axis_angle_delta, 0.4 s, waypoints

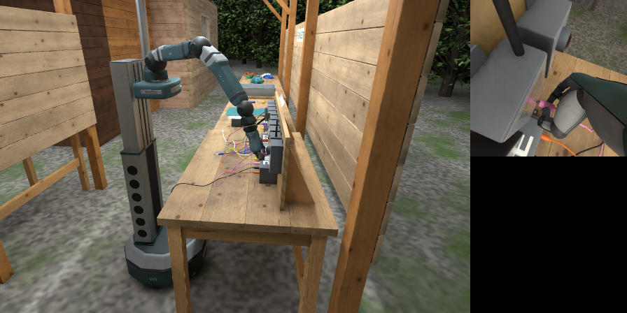R 654 -325 1006, 42 42 -80, -7 -87 -49, 2, tips 19 34 106, 18 57 108, 6 45 63. Base. Camera 622 -1512 1509, -8 92 -39, 100 9 1

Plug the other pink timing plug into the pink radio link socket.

position: 0.2 -0.1 -0.3; gripper: 0.0; thumb: 0.1 0.6 -0.3; index: 0.1 -0.6 -0.3; middle: 0.0 0.0 0.0
base: 0.0 0.0 0.0
